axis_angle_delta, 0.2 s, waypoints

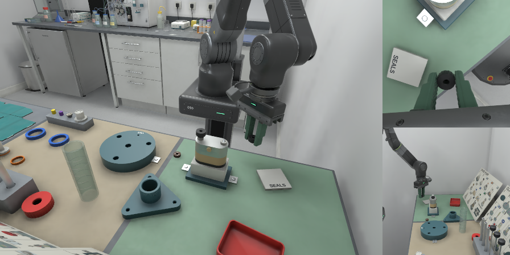R 429 202 941, 0 0 -100, -63 -78 0, 24. Base. Camera 940 200 1279, -80 -27 -54, -34 94 2

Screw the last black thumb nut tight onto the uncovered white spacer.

position: 2.2 -1.7 3.9; rotation: -0.05 0.02 1.00 9.5; gripper: 0.0
